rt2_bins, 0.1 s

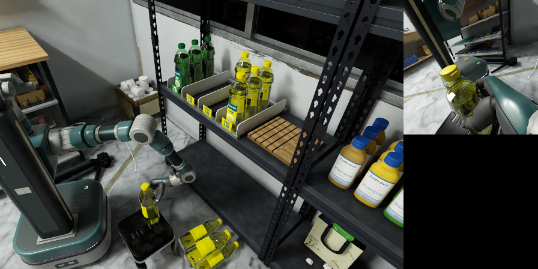R -130 -441 356, -51 64 -58, 78 63 0, 61, tips 15 11 124, 21 87 126, 4 87 125, -13 84 122, -27 86 109. Base. Camera -889 -469 1360, 74 -22 -64, -27 -96 1

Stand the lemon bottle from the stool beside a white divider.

0 128 128 134 128 128 128 135 128 128 128 128 128 128 128 128 128 128 127 128 128 127 128 128 128 128
